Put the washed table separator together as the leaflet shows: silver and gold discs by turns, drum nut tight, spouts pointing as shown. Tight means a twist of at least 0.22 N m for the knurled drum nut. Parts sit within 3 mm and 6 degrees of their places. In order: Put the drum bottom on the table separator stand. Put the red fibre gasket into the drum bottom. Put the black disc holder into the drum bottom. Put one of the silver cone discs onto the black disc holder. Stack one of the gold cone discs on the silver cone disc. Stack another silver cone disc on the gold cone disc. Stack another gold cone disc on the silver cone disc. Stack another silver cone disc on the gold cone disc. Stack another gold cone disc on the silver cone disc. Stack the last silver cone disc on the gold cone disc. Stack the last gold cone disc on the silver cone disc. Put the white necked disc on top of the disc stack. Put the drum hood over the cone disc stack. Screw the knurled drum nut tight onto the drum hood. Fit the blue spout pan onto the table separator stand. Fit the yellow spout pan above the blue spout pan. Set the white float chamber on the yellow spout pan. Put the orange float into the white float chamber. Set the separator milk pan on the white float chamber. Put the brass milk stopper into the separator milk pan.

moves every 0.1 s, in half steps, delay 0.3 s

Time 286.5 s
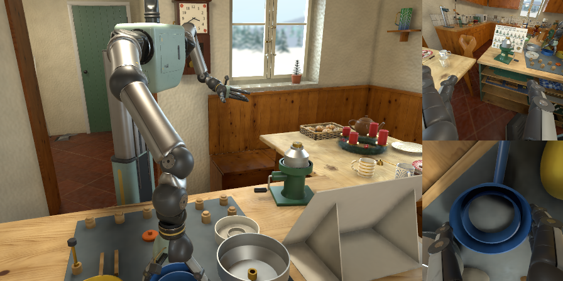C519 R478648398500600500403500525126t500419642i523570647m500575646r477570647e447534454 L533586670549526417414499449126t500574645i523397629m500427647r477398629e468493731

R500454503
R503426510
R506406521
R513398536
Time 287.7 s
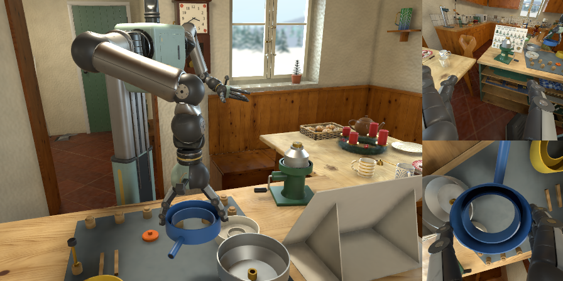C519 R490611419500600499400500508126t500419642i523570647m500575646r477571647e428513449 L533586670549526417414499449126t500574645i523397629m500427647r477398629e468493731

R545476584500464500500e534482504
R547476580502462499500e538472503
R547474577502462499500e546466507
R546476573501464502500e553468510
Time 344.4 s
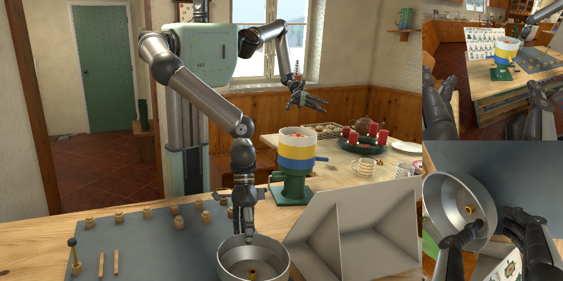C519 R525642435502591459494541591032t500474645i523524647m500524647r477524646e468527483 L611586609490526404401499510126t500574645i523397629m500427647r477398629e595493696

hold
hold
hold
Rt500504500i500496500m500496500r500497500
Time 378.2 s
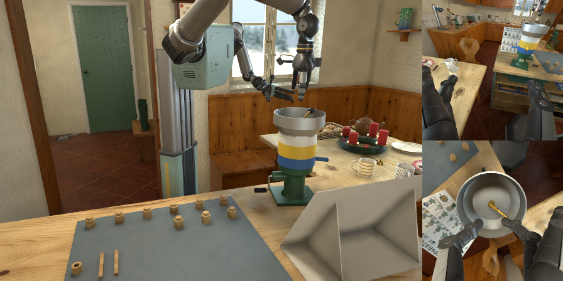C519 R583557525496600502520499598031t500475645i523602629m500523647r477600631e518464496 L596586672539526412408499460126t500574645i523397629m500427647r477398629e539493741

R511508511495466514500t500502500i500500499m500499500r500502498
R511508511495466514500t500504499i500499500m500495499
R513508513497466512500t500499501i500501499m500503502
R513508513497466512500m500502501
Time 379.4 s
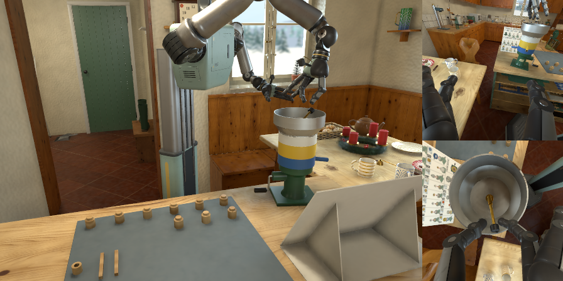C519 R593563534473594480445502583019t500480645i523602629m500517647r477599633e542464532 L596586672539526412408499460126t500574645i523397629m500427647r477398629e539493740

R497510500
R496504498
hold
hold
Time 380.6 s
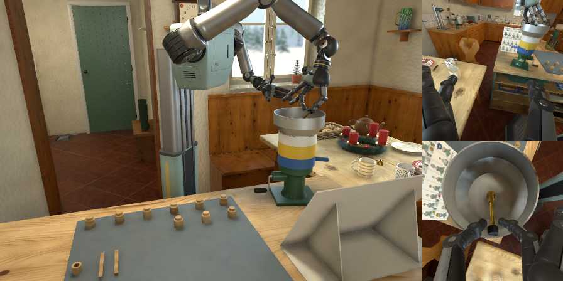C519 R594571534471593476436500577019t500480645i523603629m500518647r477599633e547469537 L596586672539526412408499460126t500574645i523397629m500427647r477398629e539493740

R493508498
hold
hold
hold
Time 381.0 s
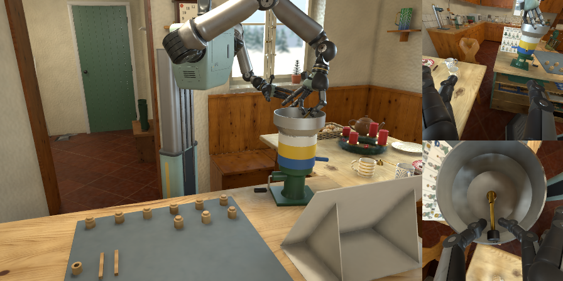C519 R593575534472593476436500577019t500480645i523603629m500518647r477599633e547471534 L596586672539526412408499460126t500574645i523397629m500427647r477398629e539493740

Rt500503500m500496500
Rt500505500m500495500
Rm500495500
Rt500505500m500495500
Rt500505500m500495500
Rt500505500m500495500
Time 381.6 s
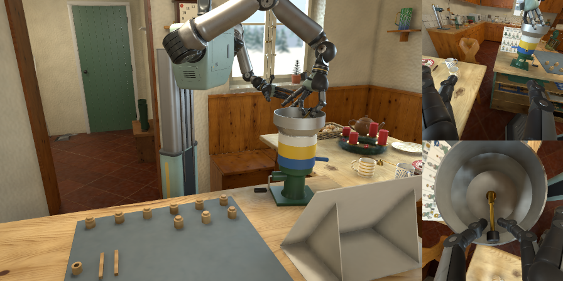C519 R593575534472593476436500577015t500482645i523603629m500515647r477599633e547471534 L596586672539526412408499460126t500574645i523397629m500427647r477398629e539493740

Rt500505500m500495500
Rt500503499i500499501m500495498r500504497
Rt500507497i500495504m500488494r500501499
Rt500511494i500494505m500481490r500497502
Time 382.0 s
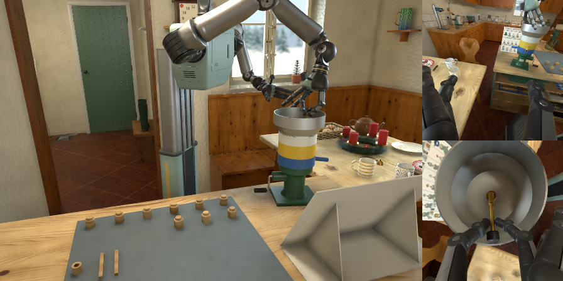C519 R593575534472593476436500577005t500487645i523603629m500510647r477599633e547471534 L596586672539526412408499460126t500574645i523397629m500427647r477398629e539493740

Rt500512494i500494505m500481490r500494505
Rt500513494i500494505m500481491r500494505
Ri500494505r500494505
Ri500493505r500494504
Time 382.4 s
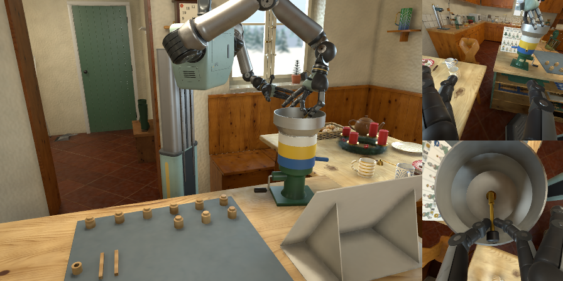C519 R593575534472593476436500577002t500489645i523598633m500508646r477598633e547471534 L596586672539526412408499460126t500574645i523397629m500427647r477398629e539493740

Ri500493504r500495503
Rt500506498i500499501m500490496r500499500
Rt500501500i500503498m500499500r500503498
Rt500499500m500501500r500505497
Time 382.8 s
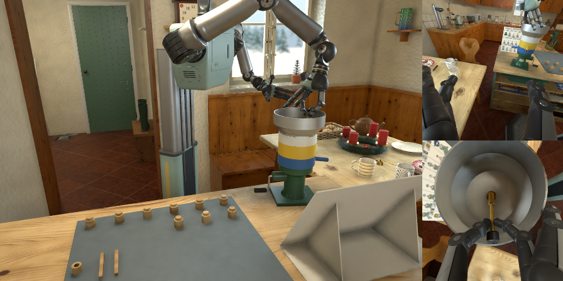C519 R593575534472593476436500577002t500489645i523592638m500508646r477592638e547471534 L596586672539526412408499460126t500574645i523397629m500427647r477398629e539493740

hold
Rt500499499m500500499
Rt500499499i500498501m500501499
Rt500496499m500504499
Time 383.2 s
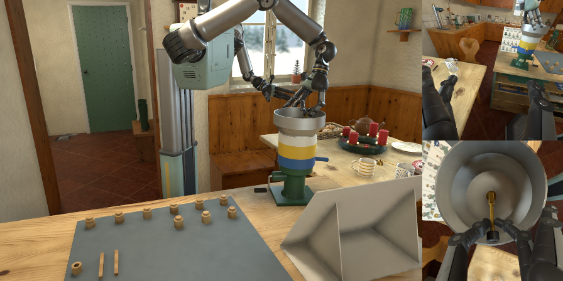C519 R593575534472593476436500577005t500487645i523592638m500510647r477594636e547471534 L596586672539526412408499460126t500574645i523397629m500427647r477398629e539493740

Rt500496500m500504500
R498500497i500503498m500503500
Rt500499500i500505497
Rt500501500
Ri500505496
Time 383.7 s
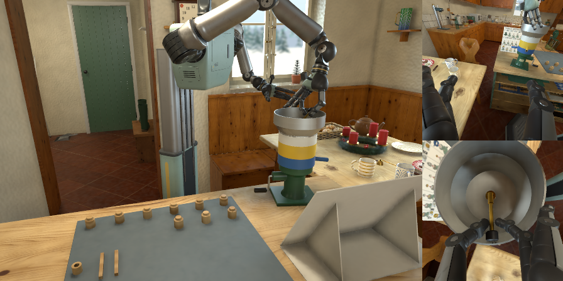C519 R593575534472593476436500577011t500484644i523589640m500513646r477594636e547471534 L596586672539526412408499460126t500574645i523397629m500427647r477398629e539493740

Rt500501500i500505496m500501500r500503498
R497500502i500506495r500506495
R497502502i500506495r500505496
R498502501t500499500
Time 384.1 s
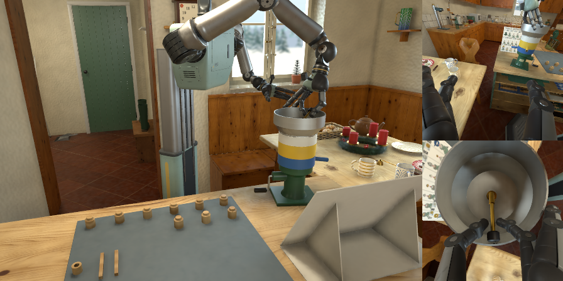C519 R593575533472593476436500577013t500484645i523594636m500514646r477594636e547471534 L596586672539526412408499460126t500574645i523397629m500427647r477398629e539493740

Ri500503497r500504497
Rr500504496
R496500498
Ri500501499r500504496
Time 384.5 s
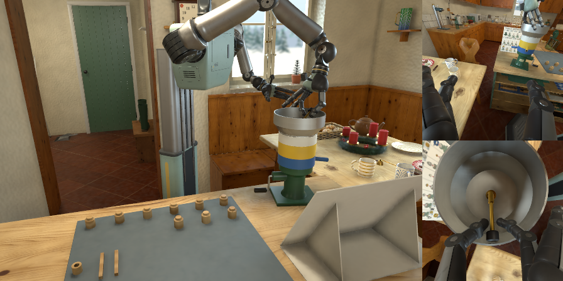C519 R593576534472593476436500577013t500484644i523601631m500515646r477598633e547472534 L596586672539526412408499460126t500574645i523397629m500427647r477398629e539493740

Rr500503498
Rt500503500m500498500r500504497
Rt500504500m500496500
hold
Rt500504500m500496500
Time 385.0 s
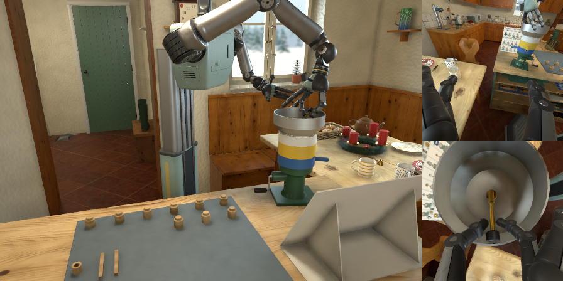C519 R594576534472593476436500577014t500483645i523602629m500515646r477599632e547472534 L596586672539526412408499460126t500574645i523397629m500427647r477398629e539493740

Rt500504500m500496500
Rt500502500m500496500
Rt500502499m500497499
Rt500506497i500496503m500490495r500499501
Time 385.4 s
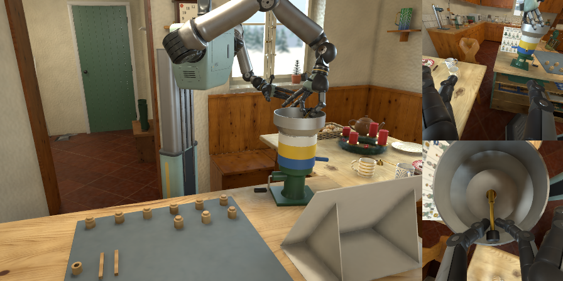C519 R594576534472593476436500577006t500487645i523602629m500511646r477601631e547472534 L596586672539526412408499460126t500574645i523397629m500427647r477398629e539493740

Rt500511495i500494505m500483492r500496503
Rt500512494i500494505m500483491r500493506
Rt500512495i500494505m500483492r500493505
Ri500493505r500494505
Ri500493504r500493505
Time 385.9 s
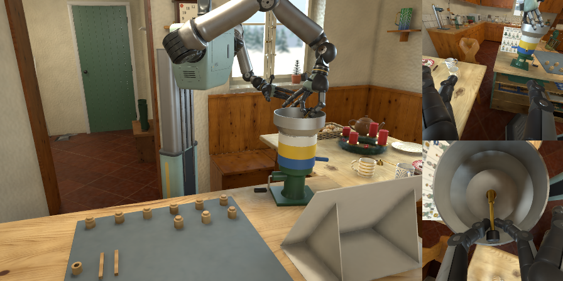C519 R594576534472593476436500577003t500488644i523599632m500509646r477599632e547472534 L596586672539526412408499460126t500574645i523397629m500427647r477398629e539493740

Ri500493504r500493504
Ri500493504r500496503
Ri500507495r500505496
hold
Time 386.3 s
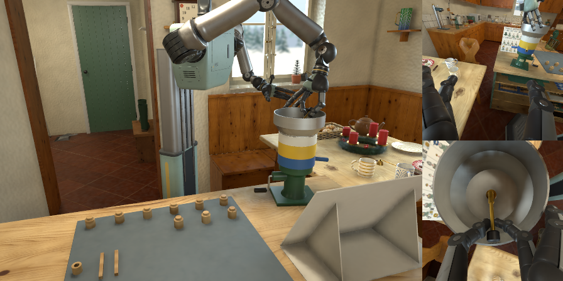C519 R594576534472593476436500577002t500489644i523591638m500509646r477592638e547472534 L596586672539526412408499460126t500574645i523397629m500427647r477398629e539493740

Rr500503498
Ri500507494r500503498
hold
Ri500504497r500503498
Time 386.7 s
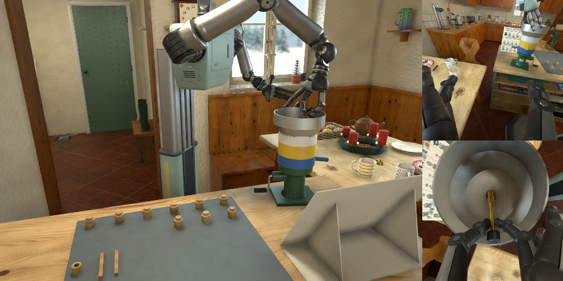C519 R594576534472593476436500577002t500489644i523594635m500509646r477590639e547472534 L596586672539526412408499460126t500574645i523397629m500427647r477398629e539493740

Ri500501499r500503498
hold
hold
hold
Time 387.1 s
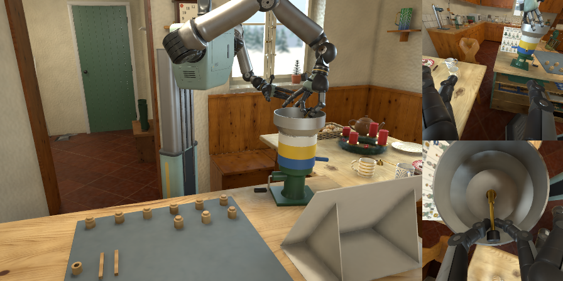C519 R594576534472593476436500577002t500489644i523600630m500509646r477593637e547472534 L596586672539526412408499460126t500574645i523397629m500427647r477398629e539493740

R496496498
R496494498
R496492498
R494490499
R493488498502500499500
R492486496505500494500
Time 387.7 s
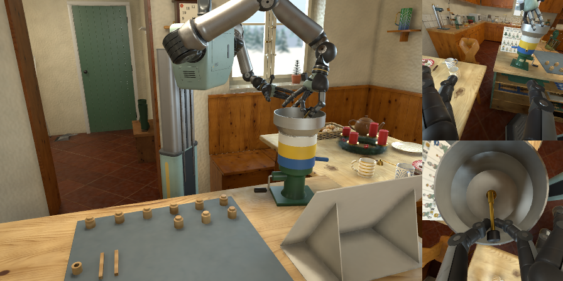C519 R594575534472593476436500577002t500489644i523600630m500509646r477594636e547472534 L596586672539526412408499460126t500574645i523397629m500427647r477398629e539493740

R492484493510500487500
R490482490515500483500
R486482488518498478500
R484482489522498476500
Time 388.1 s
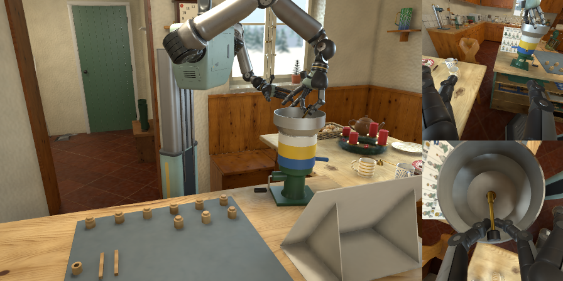C519 R593573534475594479436500577002t500489644i523600630m500509646r477594636e545470532 L597587672539526412408499460126t500574645i523397629m500427647r477398629e539493740

R483480488524500472500
R482482486525500470500
R482482486525500470500
R481484485525500473500
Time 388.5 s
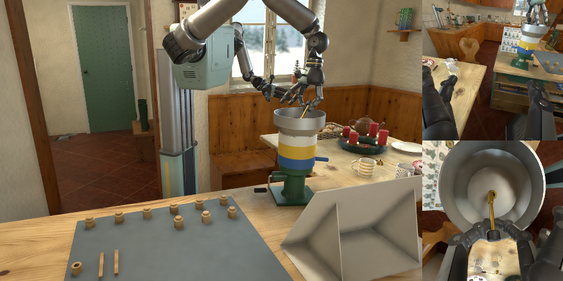C519 R591569532491599492435500576002t500489644i523600630m500509646r477594636e535465514 L596586672539526412408499460126t500574645i523397629m500427647r477398629e539493740

R481488485525500473500e417520422
R481490485524500472500
R479492483524500472500
R478494484525498473500
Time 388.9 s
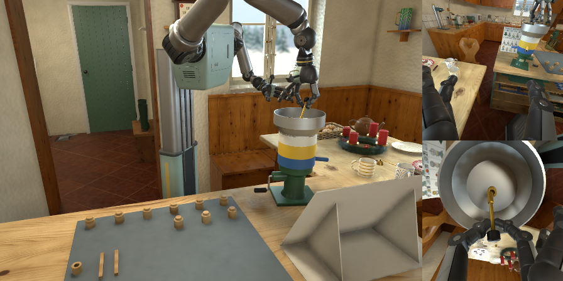C519 R588566529513599511436500576002t500489644i523600630m500509646r477594636e517466493 L596586672539526412408499460126t500574645i523397629m500427647r477398629e539493740

R478496484523498474500
R481496485522500476500e420566448
R485498487517500479500e434562460
R486500488513500485500
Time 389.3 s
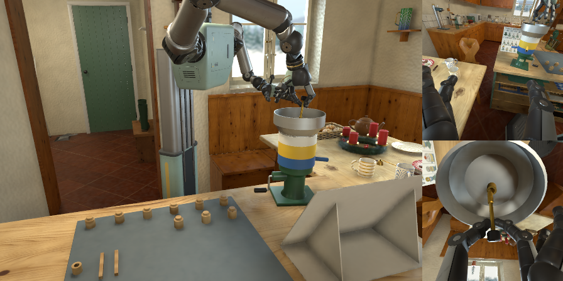C519 R585565527532590528435499576002t500489644i523600630m500509646r477594636e498474478 L596586672539526412408499460126t500574645i523397629m500427647r477398629e539493741

R489500493511500489500
R492498496508500491500
R493498498504500495500
hold
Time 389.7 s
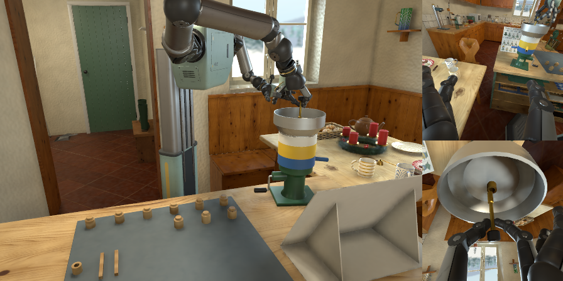C519 R582564524544581538435499576002t500489644i523600630m500509646r477594636e483486469 L596586672539526412408499460126t500574645i523397629m500427647r477398629e539493741

R497500500
hold
hold
hold
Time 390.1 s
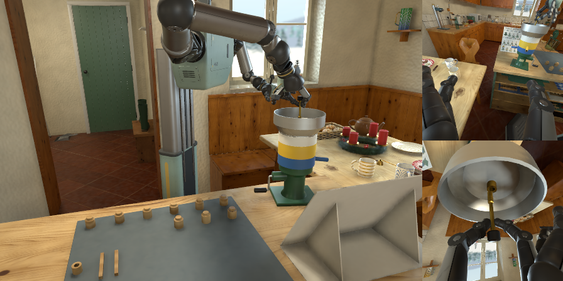C519 R582564524547578540436499576002t500489644i523600630m500509646r477594636e479489468 L596586672539526412408499460126t500574645i523397629m500427647r477398629e539493741

hold
R497502502504500502500
R498508504505500504500
R498508501505500504500
R498504501
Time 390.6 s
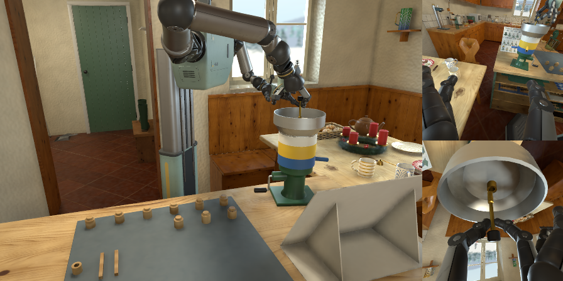C519 R582564524547579540436499576002t500489644i523600630m500509646r477594636e479489468 L596586672539526412408499460126t500574645i523397629m500427647r477398629e539493741

hold
hold
hold
hold
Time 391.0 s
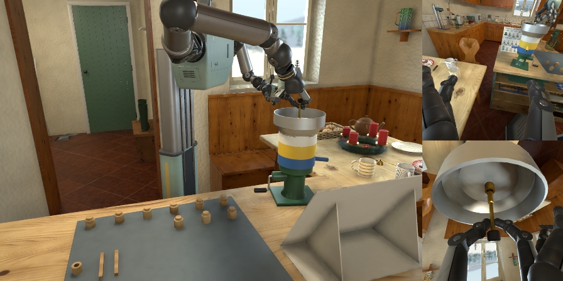C519 R582566525545578543436495576002t500489644i523600630m500509646r477594636e480490468 L596586672539526412408499460126t500574645i523397629m500427647r477398629e539493741

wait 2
R496500498501500502500
R496502498
R496504498
R497506500
R497506500
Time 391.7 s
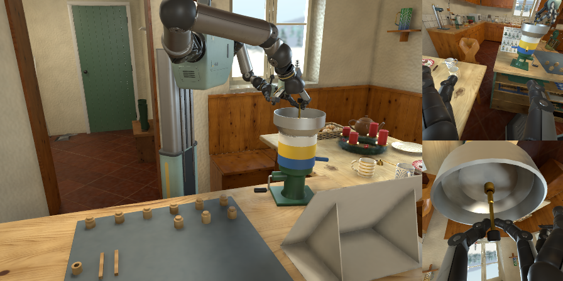C519 R582566525545578543436494576002t500489644i523600630m500509646r477594636e480490468 L596586672539526412408499460126t500574645i523397629m500427647r477398629e539493741

R497508500
R497508500
R496508501
R494508499
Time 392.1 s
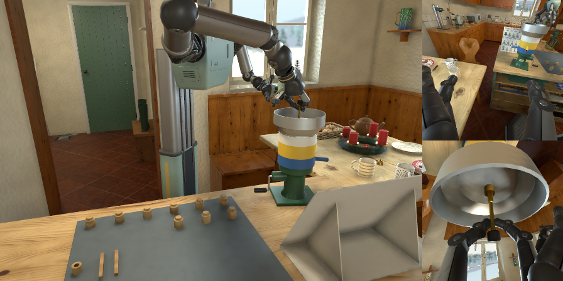C519 R582568525545578543436494576002t500489644i523600630m500509646r477594636e480490468 L596586672539526412408499460126t500574645i523397629m500427647r477398629e539493741

R496508498
R497506500
hold
hold
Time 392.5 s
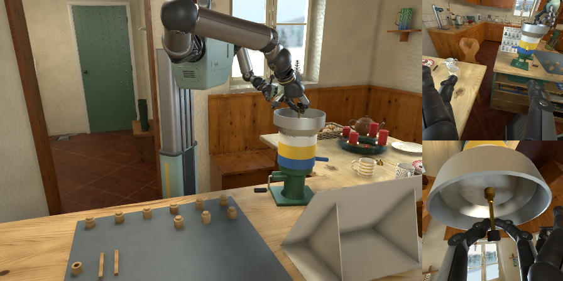C519 R582570525545578543436494576002t500489644i523600630m500509646r477594636e481491467 L596586672539526412408499460126t500574645i523397629m500427647r477398629e539493741

hold
R497498500
R497500500
R497502500
hold
R497498500
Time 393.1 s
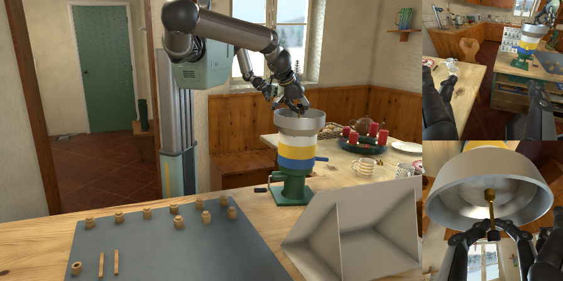C519 R582571525545578543436494576002t500489644i523600630m500509646r477594636e481492467 L596586672539526412408499460126t500574645i523397629m500427647r477398629e539493741

hold
hold
hold
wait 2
Rt500504498i500499502m500492496r500503498
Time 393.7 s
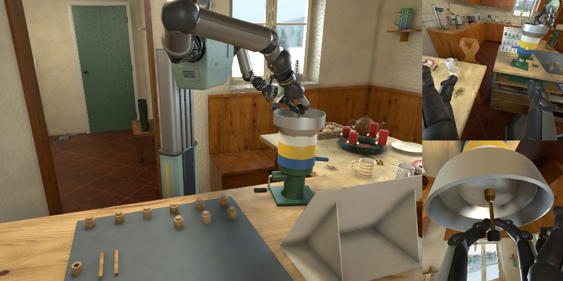C519 R582571525545578543436494576002t500489644i523600630m500509646r477594636e481492467 L596586672539526412408499460126t500574645i523397629m500427647r477398629e539493741

Rt500495499i500499501m500503500
Ri500501500r500503498
Rt500495499i500503497m500503500r500503498
Rt500495499m500503500r500503498
Rt500492501m500503500r500503498
Rt500490502m500504500r500503498
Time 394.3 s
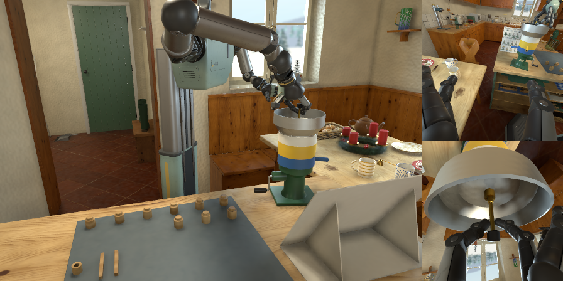C519 R582571525545578543436494576008t500486643i523601630m500511646r477597634e481492467 L596586672539526412408499460126t500574645i523397629m500427647r477398629e539493741

Rt500489502i500500501m500504500r500503498
Rt500490501m500504500r500503498
Rt500491500i500500501m500505500r500503498
Rt500494500m500505500
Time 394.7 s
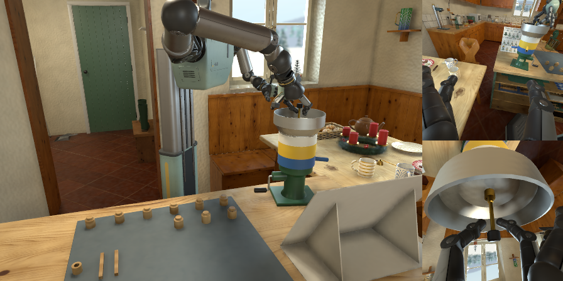C519 R582571525545578543436494576017t500479644i523603628m500514646r477600632e481492467 L596586672539526412408499460126t500574645i523397629m500427647r477398629e539493741

Ri500502498m500506500r500502498
R496496498m500506500
R492486496m500506501r500501499
R488472491m500506501
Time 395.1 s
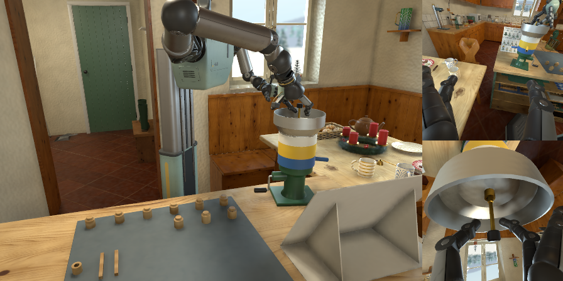C519 R582571525545578543436494576034t500468645i523603629m500520646r477602629e481492467 L596586672539526412408499460126t500574645i523397629m500427647r477398629e539493741

R484464489i500503497m500506500
R481460489m500505500
R484466489i500502498
R488472491
